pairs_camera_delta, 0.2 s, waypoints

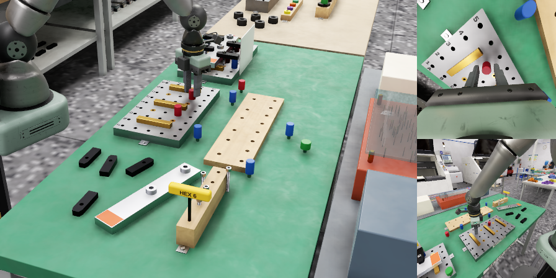R -49 -147 1607, -3 86 50, 66 40 -64, 33. Base. Camera 1547, 3 -87 -50

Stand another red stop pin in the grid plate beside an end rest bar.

position x=+0 y=+0 z=+0 grip=+1 | base forward=+0 left=+0 turn_left=+0.0
